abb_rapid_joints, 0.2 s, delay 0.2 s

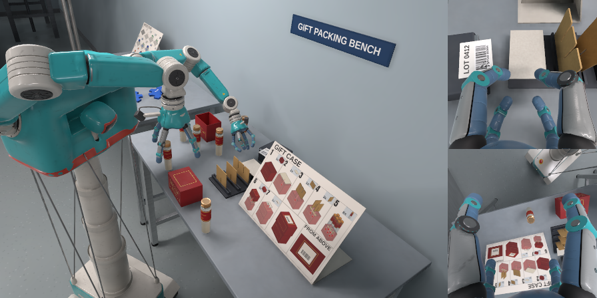R joints 124 31 -104 76 -49 79 149, 468 -36 417, 0 0 -100, 0 100 0, 126, tips 0 -73 123, 72 0 123, 0 72 123, -72 0 123. L joints 20 85 -56 87 -37 19 -117, 452 512 99, 61 -35 -71, 8 -87 49, 48, tips 0 31 123, 31 0 123, 0 -30 123, -30 0 123. Torso joints 607. Base. Camera 934 -639 916, -38 74 -56, 88 48 4
T_ROB_R: MoveAbsJ [123.6,31.1,-103.6,75.7,-48.6,79.1,148.5], vmax, fine, tool0;
T_ROB_R: g_MoveTo 126.1;
T_ROB_R: Set_thumb [0.0,-72.6,123.2];
T_ROB_R: Set_index [72.4,0.0,123.3];
T_ROB_R: Set_middle [0.0,72.4,123.3];
T_ROB_R: Set_ring [-72.4,0.0,123.3];
T_ROB_L: MoveAbsJ [19.7,84.7,-55.6,87.3,-37.0,19.1,-116.6], vmax, fine, tool0;
T_ROB_L: g_MoveTo 48.1;
T_ROB_L: Set_thumb [0.0,31.1,123.5];
T_ROB_L: Set_index [30.7,0.0,123.3];
T_ROB_L: Set_middle [0.0,-30.4,123.3];
T_ROB_L: Set_ring [-30.4,0.0,123.4];
Set_torso [606.6];
Set_base [0.0,0.0,0.0];

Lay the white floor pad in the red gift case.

T_ROB_R: MoveAbsJ [123.5,31.1,-103.6,75.8,-48.7,79.0,148.6], vmax, fine, tool0;
T_ROB_R: Set_thumb [0.0,-72.5,123.2];
T_ROB_L: MoveAbsJ [18.0,82.4,-54.0,85.3,-35.4,19.2,-120.5], vmax, fine, tool0;
T_ROB_L: g_MoveTo 48.2;
T_ROB_L: Set_index [30.6,0.0,123.5];
T_ROB_L: Set_middle [0.0,-30.6,123.6];
T_ROB_L: Set_ring [-30.7,0.0,123.5];
Set_torso [607.6];
